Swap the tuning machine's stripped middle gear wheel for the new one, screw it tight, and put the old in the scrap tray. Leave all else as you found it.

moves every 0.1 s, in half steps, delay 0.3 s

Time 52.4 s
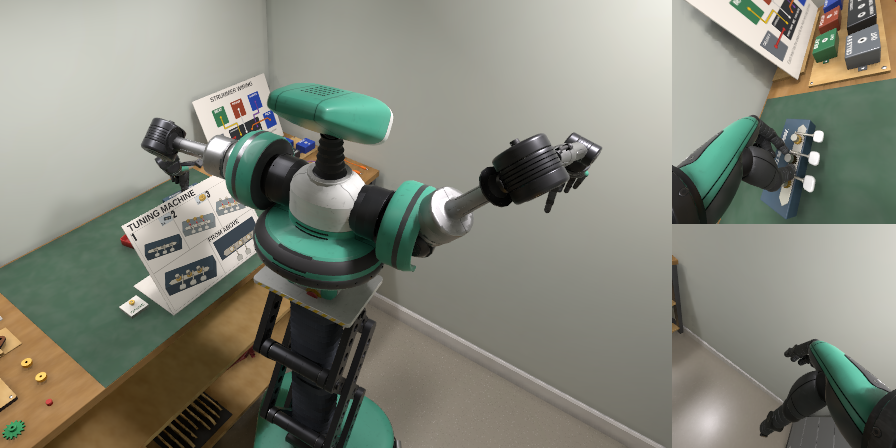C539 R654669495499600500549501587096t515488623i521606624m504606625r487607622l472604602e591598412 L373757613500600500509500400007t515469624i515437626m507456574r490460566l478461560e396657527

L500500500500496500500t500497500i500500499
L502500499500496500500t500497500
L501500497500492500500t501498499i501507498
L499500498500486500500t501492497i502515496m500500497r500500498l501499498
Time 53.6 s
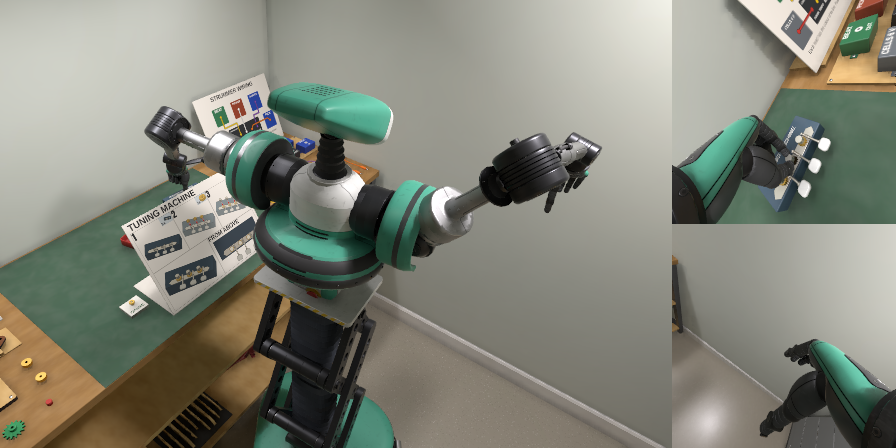C539 R654669496499600499549501587096t515488623i521606624m504606625r487607622l472604602e591598412 L373757613500600500537500407000t515463623i516442626m507456568r490460561l479460555e398651532

L503502497498454501500
L504502498498422501500
L504502500501398502500m500499498r500499499l500499498
L504502500501390502500
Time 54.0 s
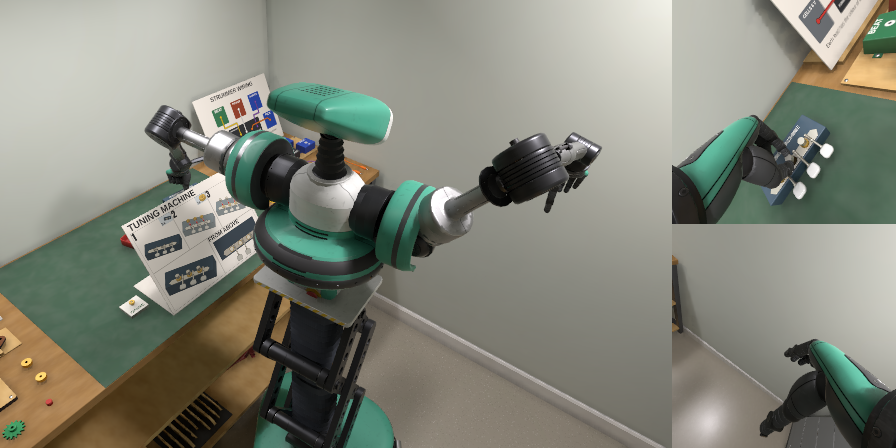C539 R654668495499600499549501587096t515488623i521606624m504606625r487607622l472604602e591598412 L373757613500600500557500418000t515463623i516442626m507456565r490459558l478459553e398651532

L503502501499388503500
L503502501498388501500r500499499
L503502501500398500500
L504502500500414500500
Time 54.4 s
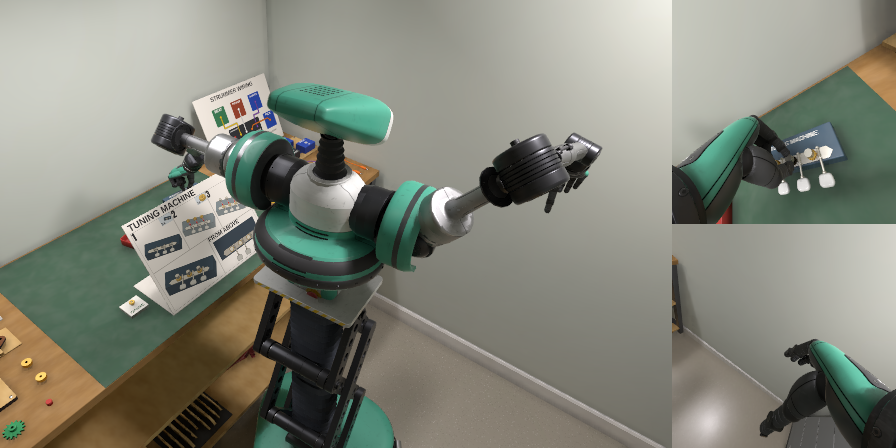C539 R654669495499600500549501587096t515488623i521606624m504606625r487607622l472604602e591598412 L373757613500600501595500470000t514464624i516442626m507455563r490458557l478458551e400657535

L503502501498424501500
L504502500498442501500
L506502499498470501500t505484495i503516494
hold
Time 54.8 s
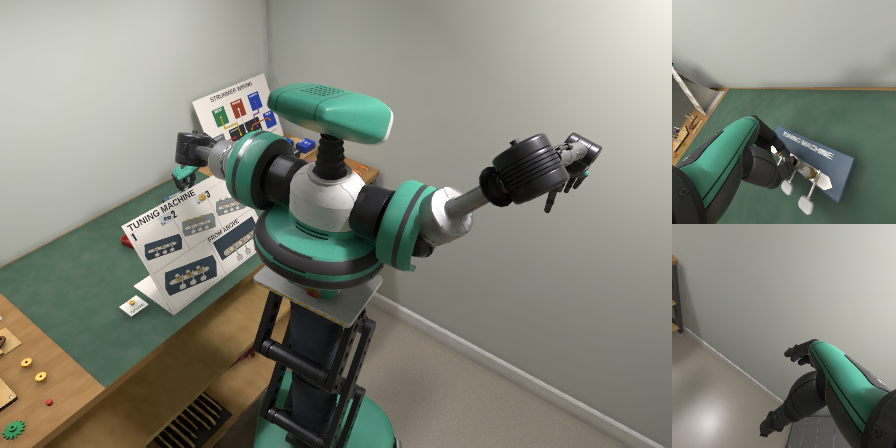C539 R654668495499600500549501587096t515488623i521606624m504606625r487607622l472604602e591598412 L373757613500600501593500537001t513464624i516443625m507455563r490457556l478458551e409673544

hold
hold
L503502501499504498500t502492498i501509497
L503502501499514498500t499500500i499500500
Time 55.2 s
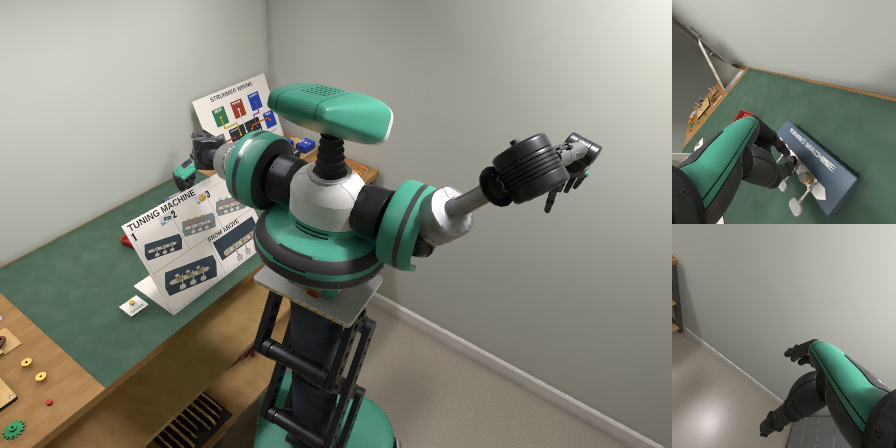C539 R654669495499600500549501587096t515488623i521606624m504606625r487607622l472604602e591598412 L373757613499600500583501555000t514464624i517442626m507455563r490457556l478458551e418680550

L501502502502540499500t500501500i500499500
L500502500502566499500t500502500i500499500
L501500497499584498500t500502500i500499500
L501498497499598498500t500503500i500498500
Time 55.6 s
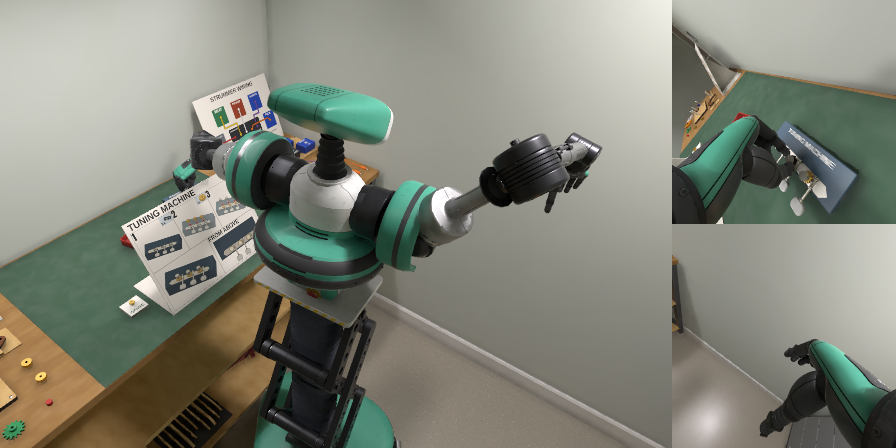C539 R654669495499600500549501587096t515488623i521606624m504606625r487607622l472604602e591598412 L373757613500600500587501549002t514465624i516441626m507455563r490457556l478458551e417679549

L501498497499606498500t500502500i500498499
L499498498499610498500i500498499m500500502r500501501l500501501
L499498498499608498500t501500500m500499504r500502503
L497496499499602498500i499499500r500503503l501502503
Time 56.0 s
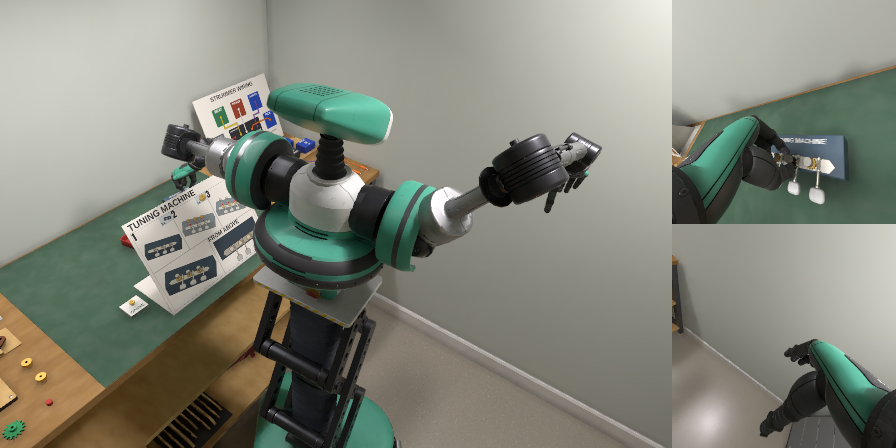C539 R654668495499600500549501587096t515488623i521606624m504606625r487607622l472604602e591598412 L373758613499600500599501487006t514468624i516438626m507455563r490457556l478458551e403666539

L497498499499592498500t501501500m499502506r500501505l501501505
L498498501501566497500r500499504
L496496502502538499500i500501500r500499503
L497496503502522499500i500502500m500500501l500500501
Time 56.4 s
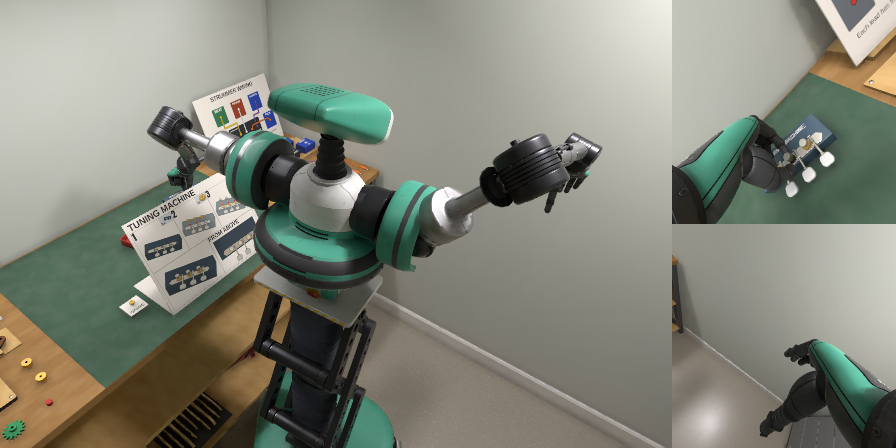C539 R654669495499600500549501587096t515488623i521606624m504606625r487607622l472604602e591598412 L373758613499600499557499418008t515468624i515436625m507455568r490460560l478460554e399650533

L498498501502518499500
Re500502500 L496498500500518500500i500501500m500500501r500500501l500500501e495508493
Re497496503 L496498502500518500500
L499498503499518498500m500500501r500500501
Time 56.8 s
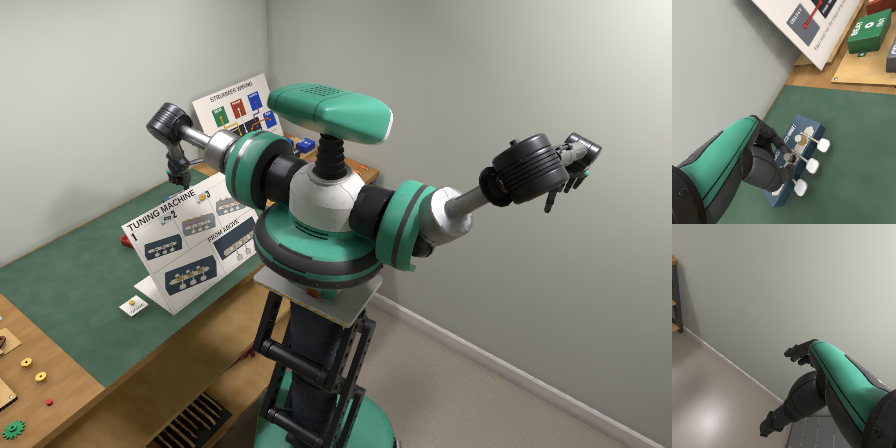C539 R654669495499600500549501587096t515488623i521606624m504606625r487607622l472604602e591598412 L373757613500600500537500407007t515469624i515436626m506457571r490459563l478460557e400649534

L498498501499520498500m500499502r500500502l500500501
L502500499500520500500m500500502
L503500501500520500500m500500502l500500501
L500500500500518500500
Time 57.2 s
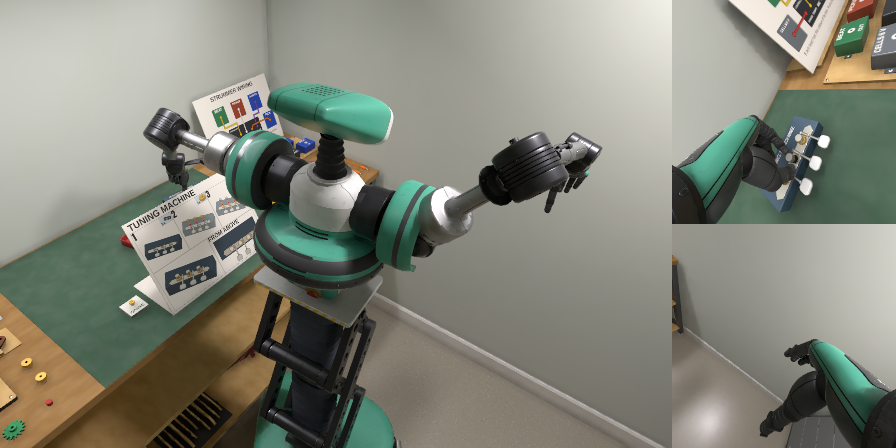C539 R654668495499600500549501587096t515488623i521606624m504606625r487607622l472604602e591598413 L372757613500600500527500404007t515469624i515437626m506457572r490459564l478460557e397652531

L503500501500518500500l501500501
L500498500500512500500
L501498502500506500500
Ll500501501
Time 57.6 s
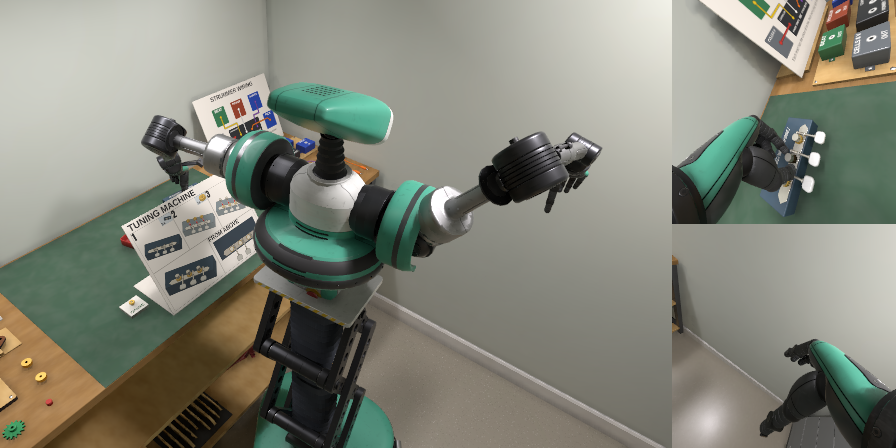C539 R654669495499600500549501587096t515488623i521606624m504606625r487607622l472604602e591598413 L373757613500600500512500401007t515469624i515437626m506457574r490459565l478460559e396656528

Lr500501501
Lt500499501i500503500
L500500500500498500500t500497501i500506500
Lt500496500
L500500500500496500500t500494500i500501500
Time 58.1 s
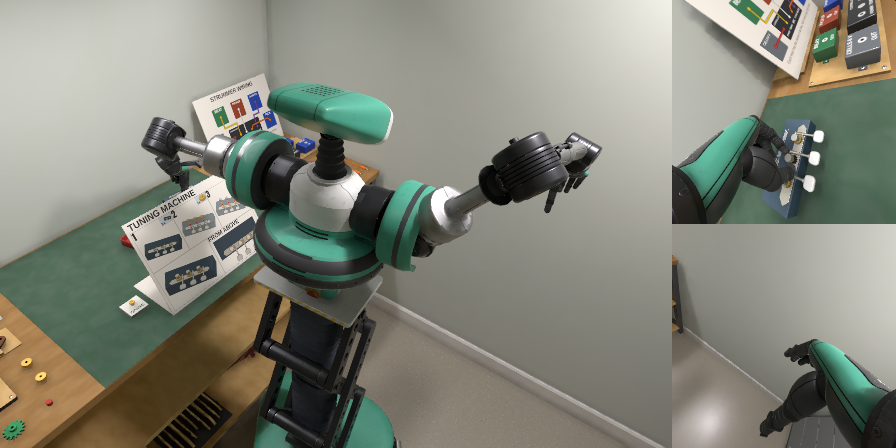C539 R654669495499600500549501587096t515488623i521606624m504606625r487607622l472604602e591598413 L373757613500600500509500400007t515469624i515437626m506457574r490460566l479461560e396657528

Lt500494500
L502500499500496500500t500497500
L500500500500492500500t501495498i502510497r500500499l500500499
L499500498500486500500t502489495i503517494m500500497r500500497l501500497
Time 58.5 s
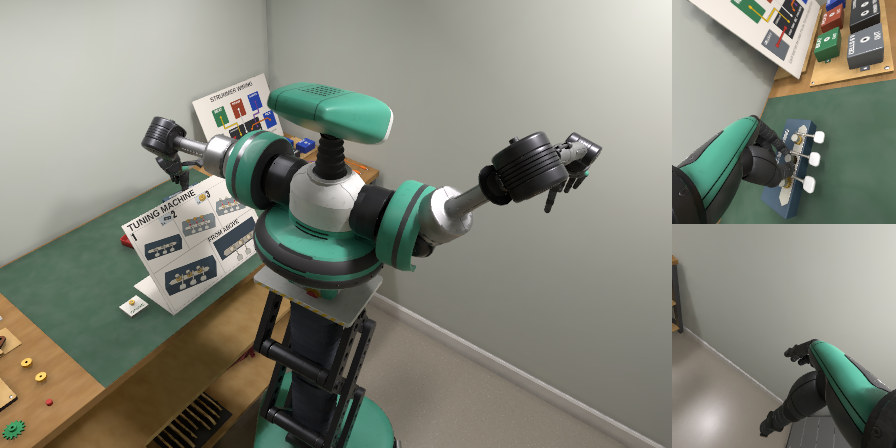C539 R654669495499600500549501587096t515488623i521606624m504606625r487607622l472604602e591598412 L373757613500600500511500401001t515465625i515439626m506457574r490460566l479461560e396656528

L499500498500480500500t502484493i504521492
L499500498500478500500m500500497r500500497l501499497
L501498497500476500500m500500497r500500497l501500497e506484515
L504498498500476500500m500500497r500500497
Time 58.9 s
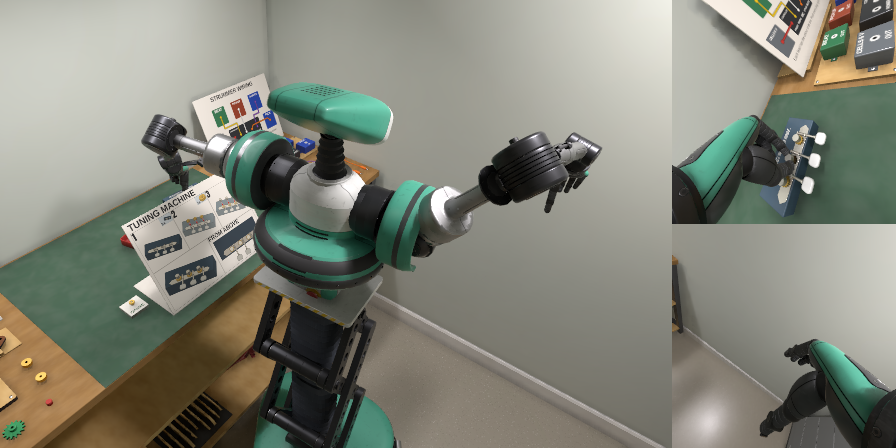C539 R654668495499600499549501587096t515488623i521606624m504606625r487607622l472604602e591598412 L373757613500600500519500402000t515463624i516441626m506457572r490460564l479461558e396655528

L504500498500476500500m500500497r500500497l500500498e510486518
L504500498500476500500
L504500498500476500500t505485495i500519493m500500497r499500497l500500498
L504500498500476500500
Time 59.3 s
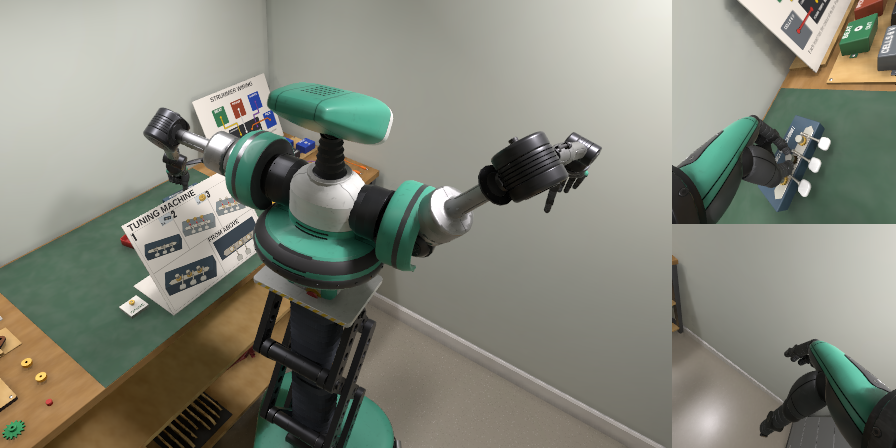C539 R654668495499600500549501587096t515488623i521606624m504606625r487607622l472604602e591598413 L372757613500600500537500407000t514463624i519441626m506457568r491460560l480461555e398651532

L504500498500454500500t506485495m500500497r500499498l500499498
L504500498500420500500
L504500500500398500500
L505500502500390500500m500499499r499498499l500499499
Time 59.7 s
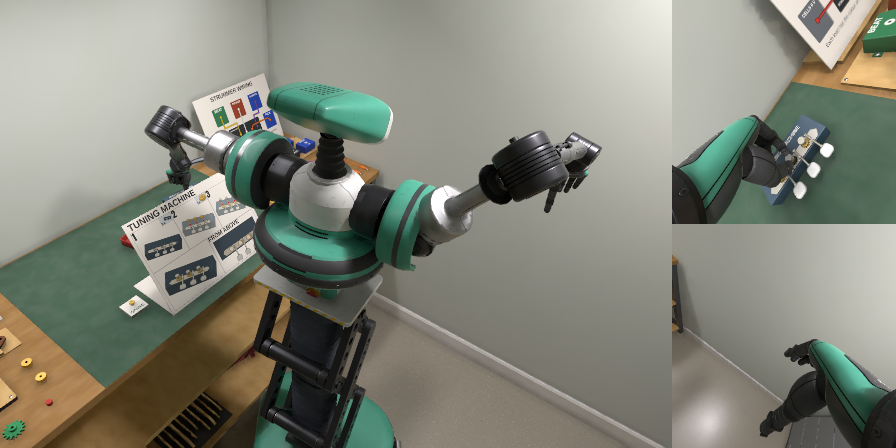C539 R654669495499600499549501587096t515488623i521606624m504606625r487607622l472604602e591597413 L373757613500600500557500418000t515463624i516441626m506456565r490460558l479460552e398651532

L503502503500388500500
L503502503498388501500
L503502503498398501500
L503502503498414501500
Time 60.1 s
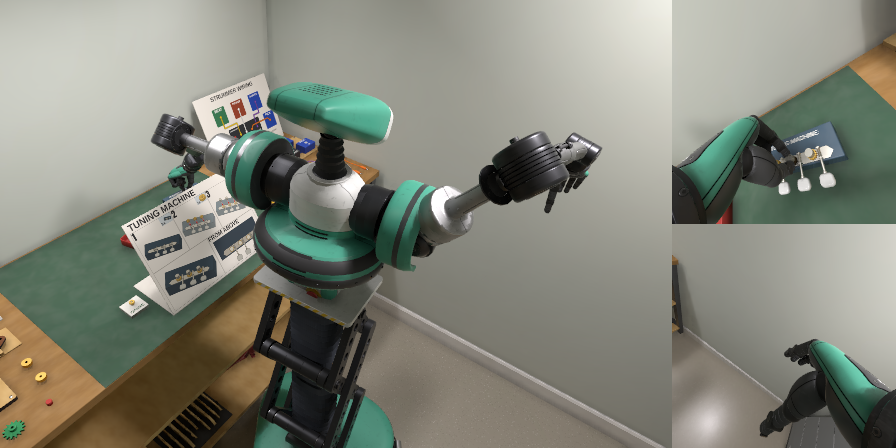C539 R654668495499600500549501587096t515488623i521606624m504606625r487607622l472604602e591597413 L373757613500600501595500470000t515464624i516442626m506456563r490459557l478459551e400657535

L503502503500424500500
L505502502500442500500
hold
L503502503499492498500
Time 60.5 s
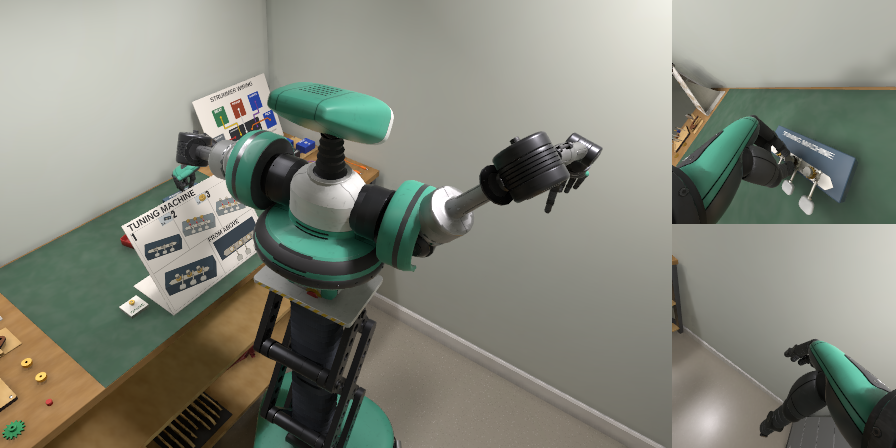C539 R654669495499600500549501587096t515488623i521606624m504606625r487607622l472604602e591597413 L373757613500600500590500544000t514464624i516443626m506455563r490458556l478459551e413676547

hold
hold
hold
L503500503500504500500t502491497i501508497
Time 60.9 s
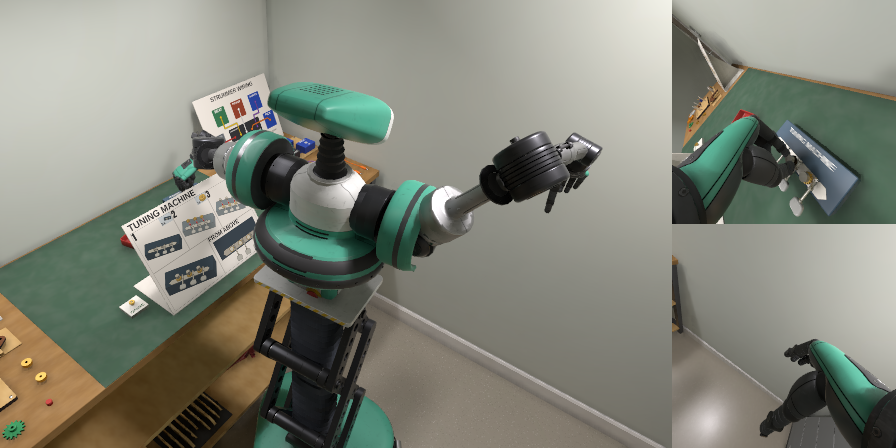C539 R654669495499600500549501587096t515488623i521606624m504606625r487607622l472604602e591597413 L373757613500600500583500555000t515464624i516443626m506455563r490458556l478459551e418679550

L503500503500514500500t499500500i500501500
L500502504499540498500t500501500i500499500
L499500503499566498500t500502500i500499500
L500500500499584498500t501502500i500499499
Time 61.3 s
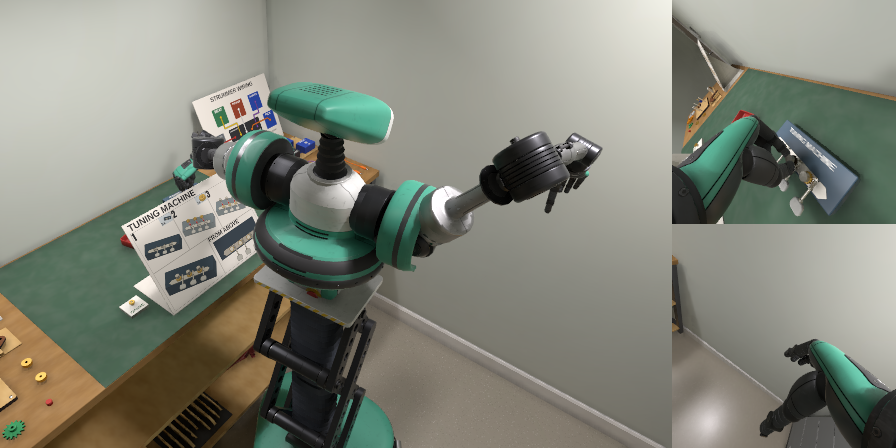C539 R654669495499600500549501587096t515488623i521606624m504606625r487607622l472604602e591597413 L373757613499600500584501554001t515464624i516441626m506455563r490458556l478459551e418679550

L501498497499598498500t501503500i500498500
L501498497499606498500t500504500i499497500
L501496497499610498500t500502500m500500502r500501501l500501501
L499498498498608496500m500501505r500501502l501502503
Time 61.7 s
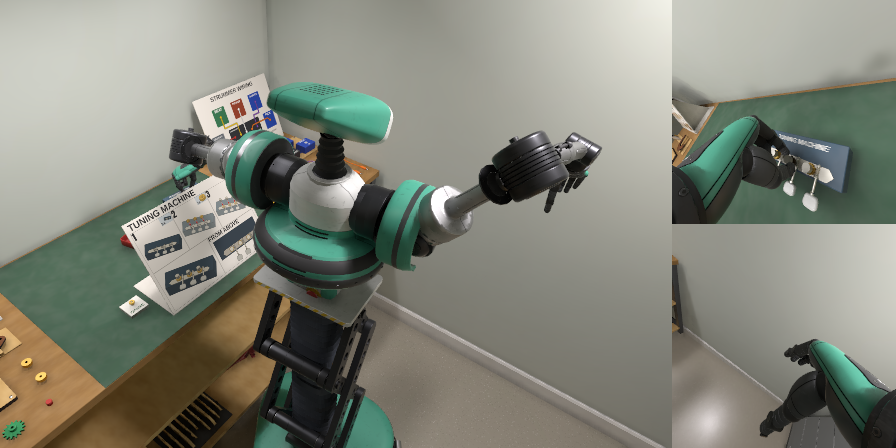C539 R654668495499600500549501587096t515488623i521606624m504606625r487607622l472604602e591597413 L373758614499600500600501507004t515467624i516439626m506455563r490458556l478459551e406670542

L497498499498602496500i500500499m500501504r500501506l500501505
L497498499501594497500m500501507
L497496499502568499500l500500502
L496496502502538499500i500501500m500500504r500500502l501500502
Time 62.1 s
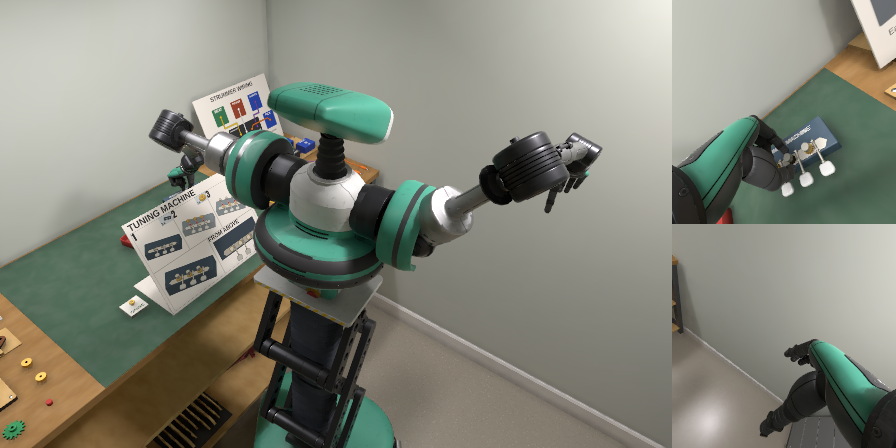C539 R654669495499600500549501587096t515488623i521606624m504606625r487607622l472604602e591597413 L373758613500600499575499434008t515469624i515436626m507456566r490459558l479461553e399654534

L499498503501522497500r500500502
L496498502502518499500r500500502
Re500502500 L494496501501518502500l500500501e495506493
L496496500500518500500r500500501l500500501
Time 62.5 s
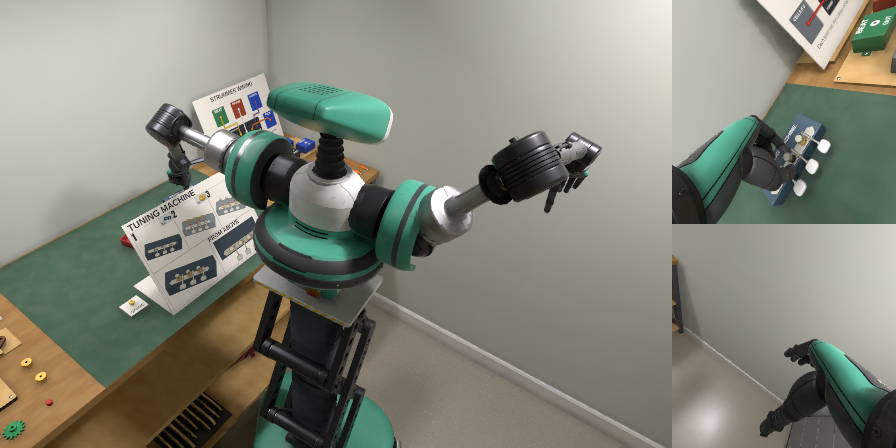C539 R654668495499600500549501587096t515488623i521606624m504606625r487607622l472604602e591597413 L373757613500600499540499408008t515469624i515436626m507457572r490459563l479461557e399650534

L499498503499520498500m500499501r500500501l500500501
L501500502500520500500
L503502501500520500500m499500501r500500501l501500501
L502500499500520500500
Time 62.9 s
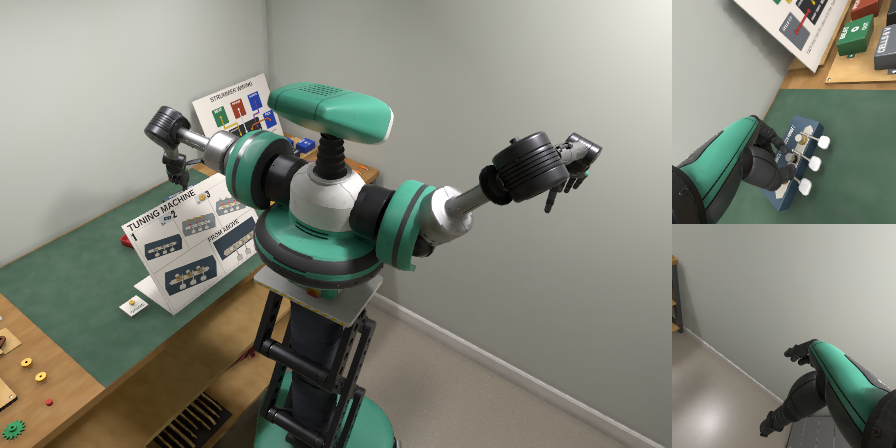C539 R654669495499600499549501587096t515488623i521606624m504606625r487607622l472604602e591598412 L372757613500600500530500404007t515469624i515437625m507457573r490459565l478461558e398651532

L503498501500520500500m500500501
L500498500500518500500
hold
hold
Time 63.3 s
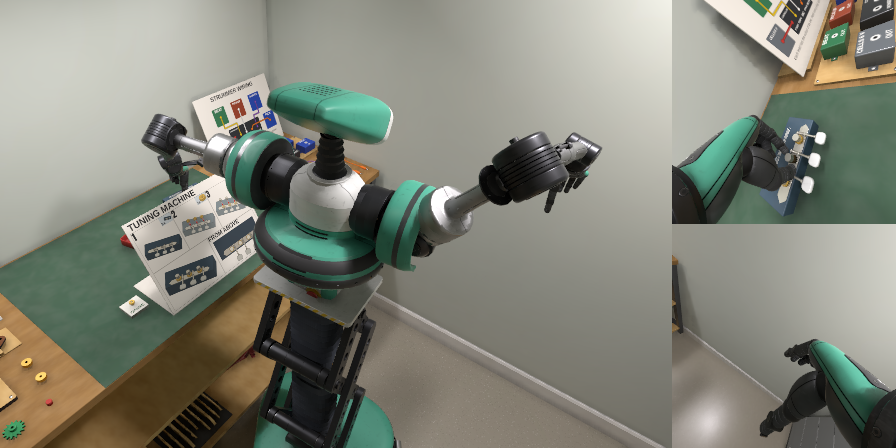C539 R654668495499600500549501587096t515488623i521606624m504606625r487607622l472604602e591598412 L373757613500600500515500401007t515469624i515437625m506457574r490459566l479461559e396655529

hold
Lt500496500i500504500
L503500501500498500500t500495500i501505500
L503500501500496500500t500495500i501505500
L502500499500496500500t500495500i500500499
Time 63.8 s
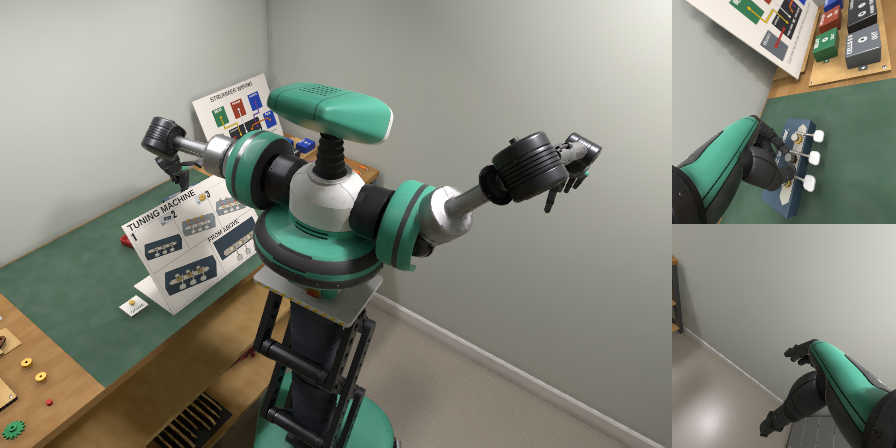C539 R654668495499600500549501587096t515488623i521606624m504606625r487607622l472604602e591598412 L373757613500600500509500400007t515469624i515437625m507456574r490459566l479461559e396656528

L499500498500494500500t500499500i500503499
L500498500500492500500t501494498i502510497m500500499r500500499l500500499
L500500500500486500500t501488495i502516495m500500497r500500497l500500497
L499500498500480500500t501489496i502514496
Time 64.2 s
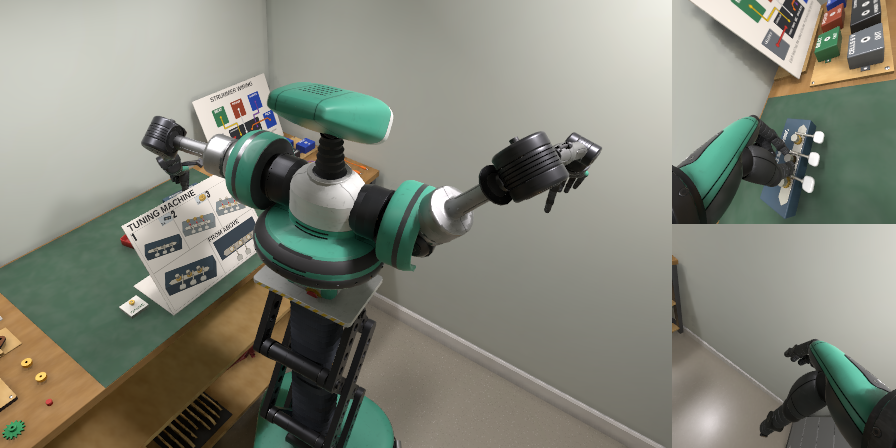C539 R654669495499600500549501587096t515488623i521606624m504606625r487607622l472604602e591597412 L373757613500600500512500401001t515464625i515439626m507456574r490459566l479461559e396656528

L499498498500478500500t500494498i501509498m500500497r500500497l501500497e505484507
L499498498500476500500t501494498m500500497r500500497
L501500497500476500500t501492498i502511497m500500497l500499498
L501500497500476500500t501493498i501509497m500500497r500500497l500500498e511484519
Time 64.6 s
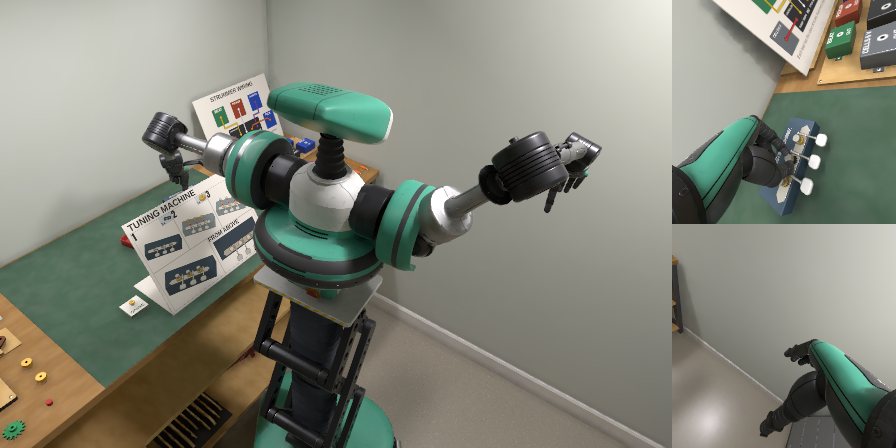C539 R654668495499600499549501587096t515488623i521606624m504606625r487607622l472604602e591597412 L373757613500600500523500403000t515463624i516441626m507456572r490460563l479461557e396654529

L501502497500476500500t502492497i502511496m500500497l500500498
L501502497500476500500t502490497i502513496m500500497r500499497l500499498
L502500499500474500500t502489496i502515495m500500497l500499498
L501500497500450500500t503487496i503516494m500500497r500499498
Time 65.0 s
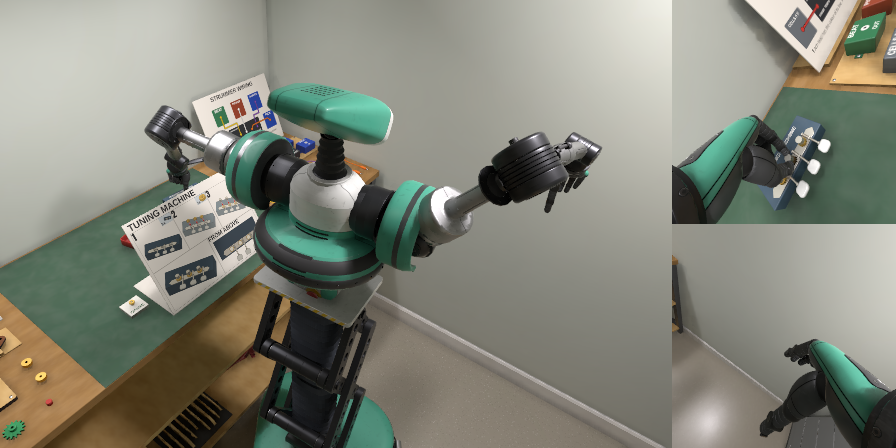C539 R654668495499600500549501587096t515488623i521606624m504606625r487607622l472604602e591598412 L373757613500600500541500409000t514463624i516441626m507456567r490460559l479460553e399650533

L501502497500416500500t503485495i503517493r500499498l500499499
L502502499501396502500i503518493m500499498
L502500499499390503500t503484494i503516493r499499499
L503500501498388501500i503516494
